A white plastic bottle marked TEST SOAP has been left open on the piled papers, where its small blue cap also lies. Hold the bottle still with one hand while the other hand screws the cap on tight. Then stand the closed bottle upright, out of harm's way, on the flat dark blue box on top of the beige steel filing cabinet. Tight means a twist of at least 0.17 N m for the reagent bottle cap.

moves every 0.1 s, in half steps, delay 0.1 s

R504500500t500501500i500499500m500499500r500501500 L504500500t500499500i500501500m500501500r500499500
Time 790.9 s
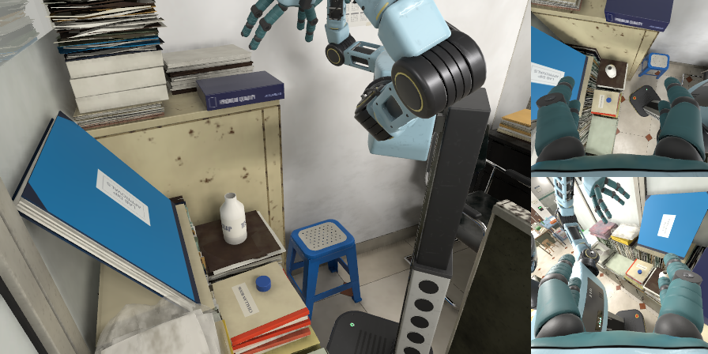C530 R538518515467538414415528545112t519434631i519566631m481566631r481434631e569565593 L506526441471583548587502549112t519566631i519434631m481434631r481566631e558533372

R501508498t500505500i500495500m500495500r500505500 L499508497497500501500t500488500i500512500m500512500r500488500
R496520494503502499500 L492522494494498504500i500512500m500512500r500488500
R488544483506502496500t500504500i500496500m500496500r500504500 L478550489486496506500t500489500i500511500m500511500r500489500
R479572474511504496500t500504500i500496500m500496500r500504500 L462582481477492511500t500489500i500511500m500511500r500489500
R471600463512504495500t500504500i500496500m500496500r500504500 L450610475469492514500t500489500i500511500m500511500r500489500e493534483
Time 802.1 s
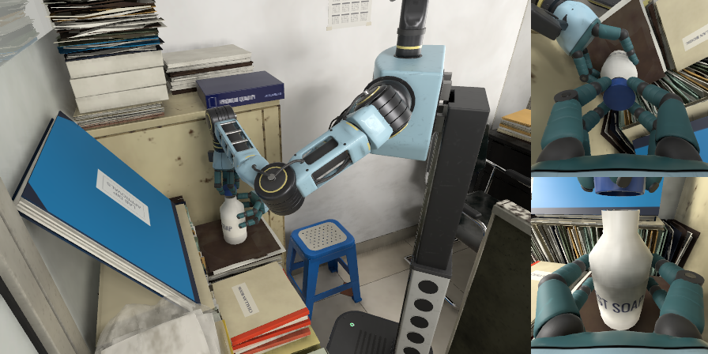C530 R467663475418507443443500582068t519459631i519544631m481543631r481459631e569623543 L465638474500600500484500401019t519517630i519482630m481482630r481517630e503600410

L501514503
L502514501
L504514502
L504514500
L504514500
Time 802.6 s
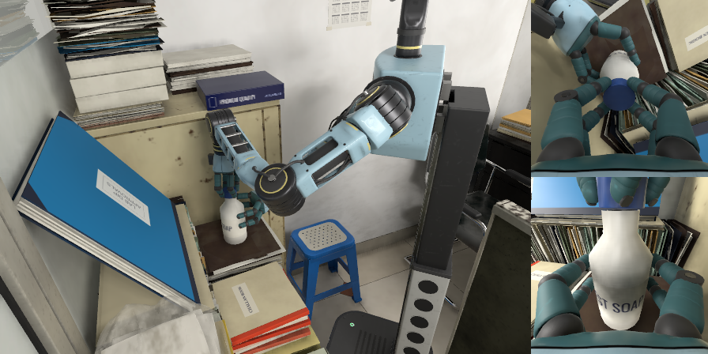C530 R467663475418507443443500582068t519459631i519544631m481543631r481459631e569623543 L465641474500600500484500401019t519517630i519482630m481482630r481517630e503601411

L504514500
L502498501
L502496501t499483494i501529485r501471485
hold
hold
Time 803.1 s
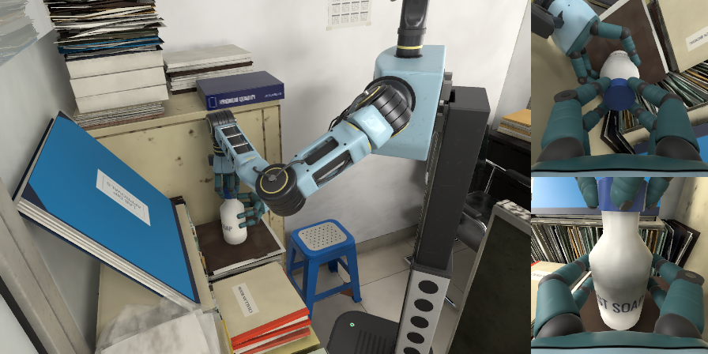C530 R467663475418507443443500582068t519460631i519544631m481543631r481459631e569623543 L465641474500600500484500401018t519517630i519482630m481482630r481517630e504601411

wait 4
L500500500
L501500498
hold
L504500497
L505500498
L507500499t499483493i501530485m501530484r501471485
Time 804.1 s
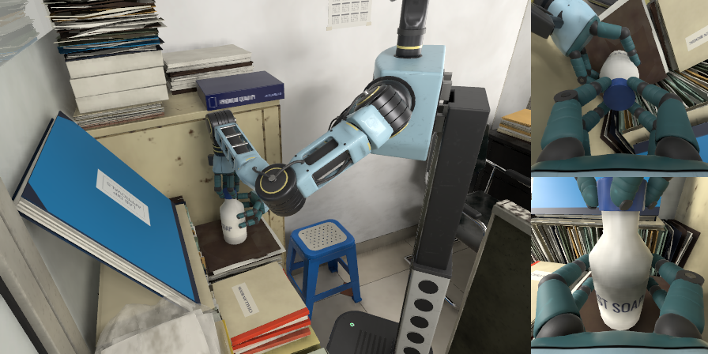C530 R466663475418507443443500582068t519459631i519544631m481543631r481459631e569623543 L465641474500600500484500401019t519517630i519482630m481482630r481517630e504601410

L508500502
L506500505
L504500506
hold
L498498504
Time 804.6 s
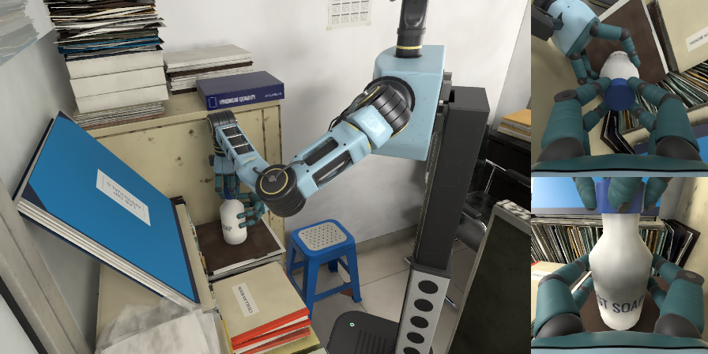C530 R467663475418507443443500582068t519460631i519544631m481543631r481459631e569623543 L465642474500600500484500401019t519517630i519482630m481482630r481517630e504601410

hold
L498500499i501529485m501529485r501471485
L503502499i501529485m501529485r501471485
L503504499i501529485m501529485r501471485
L504508500i501529485m501529485r501471485
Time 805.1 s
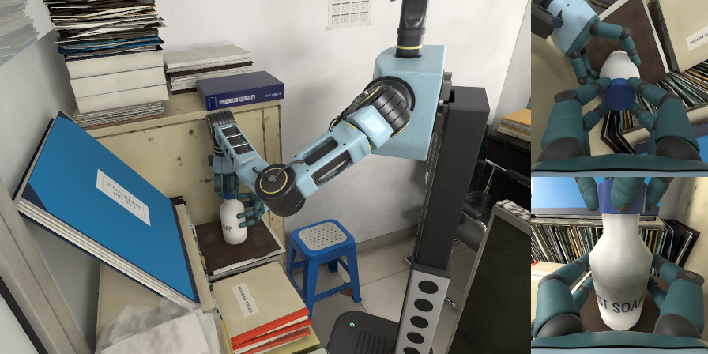C530 R466663475418507443443500582068t519460631i519544631m481543631r481459631e569623543 L465642474500600500484500401019t519517630i519482630m481482630r481517630e504601411

L504512500i501529485m501529485r501471485
L504514500i501529485m501529485r501471485
L504514502i501529485m501529485r501471485
L504514502i501529485m501530485r501471485
L504514502i501529485m501529485r501471485
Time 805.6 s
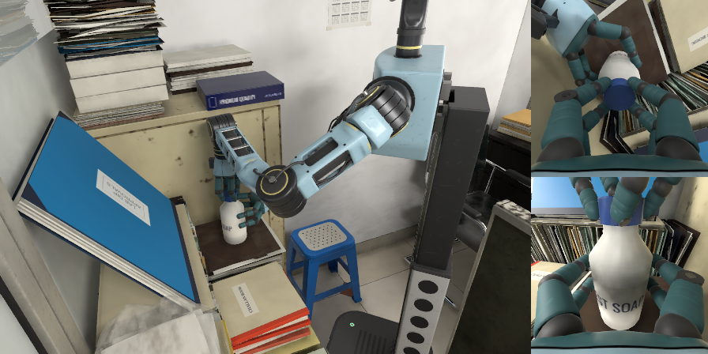C530 R466663475418507443443500582068t519460631i519544631m481543631r481459631e569623543 L465644474500600500484500401019t519517630i519482630m481482630r481517630e504602410

L502514501i501529485m501529485r501471485
L502518501i501529485m501529485r501471485
R502498501 L502500501500500500500i501529485m501529485r501471485
L502498501i501529485m501529485r501471485
Lt500481491
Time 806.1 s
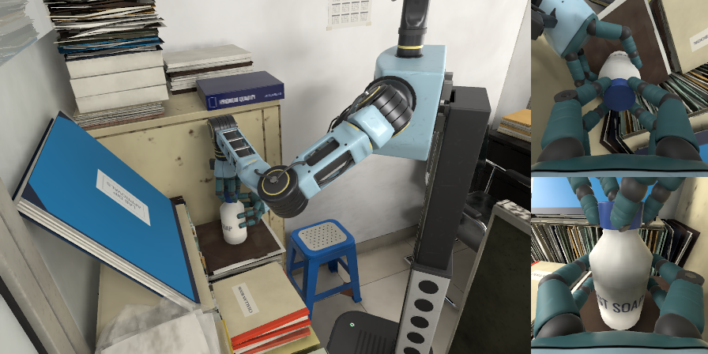C530 R467663475418507443443500582068t519460630i519544631m481543631r481459631e568622543 L465645474500600500484500401018t519517630i519482630m481482630r481517630e504602410

hold
hold
hold
hold
L502498501500518500500
L502500501500546500500
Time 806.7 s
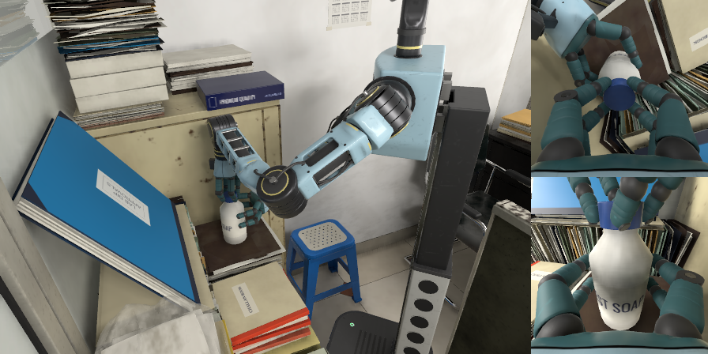C530 R466663475418507443442500582068t519460630i519544631m481543631r481459631e568623543 L465645474500600500484500401018t520517630i519482630m481482630r481517630e504602410

L502500501500584500500
L504500502498616499500
L504500502498638499500
L504500500498650499500
L503500499498656499500
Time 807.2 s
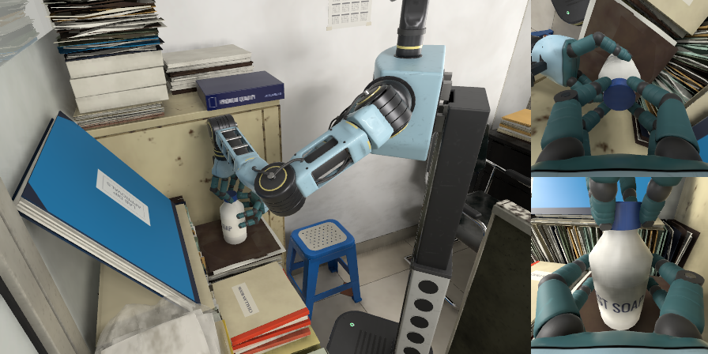C530 R466663475418507443443500582068t519460630i519544631m481543631r481459631e569623543 L465645474500600500429500430018t520517630i519482630m481483630r481517630e503600409

L502500501500658500500
L502500501499658502500
L503500499499658502500t499482492
L503500499499658502500
L504498502497658501500
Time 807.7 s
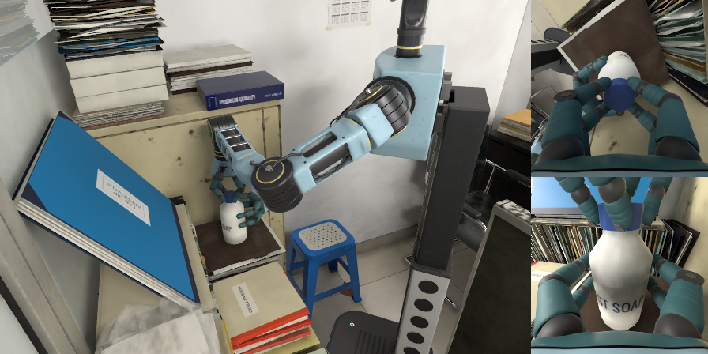C530 R466663475418507443443500582068t519460630i519544631m481543631r481459631e568623543 L465645474500600500406500535018t520517630i519482630m481482630r481517630e502595407

L504500502497658501500
L502500501497658501500
L503500499500658500500
L503500499500658500500
L502502501500658500500
